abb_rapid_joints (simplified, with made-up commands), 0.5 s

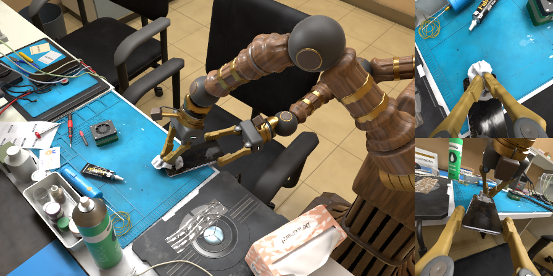R joints 66 -16 86 67 155 -20 -86, 443 361 17, 41 91 -9, 91 -41 0, 75. L joints 141 16 -10 97 123 34 99, 506 477 35, 17 47 -87, 94 -34 0, 2. Torso joints 188. Camera 26 848 783, 45 -49 -75, -72 -69 2
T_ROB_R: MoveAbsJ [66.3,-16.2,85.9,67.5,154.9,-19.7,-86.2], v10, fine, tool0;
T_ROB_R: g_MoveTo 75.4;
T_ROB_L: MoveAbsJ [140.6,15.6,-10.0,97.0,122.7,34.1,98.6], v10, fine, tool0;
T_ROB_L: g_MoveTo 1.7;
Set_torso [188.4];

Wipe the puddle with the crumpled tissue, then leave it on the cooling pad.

T_ROB_R: MoveAbsJ [66.3,-16.2,86.0,67.4,154.9,-19.5,-86.1], v10, fine, tool0;
T_ROB_R: g_MoveTo 74.0;
T_ROB_L: MoveAbsJ [142.0,13.6,-10.6,100.8,122.1,32.5,101.3], v40, fine, tool0;
T_ROB_L: g_MoveTo 5.2;
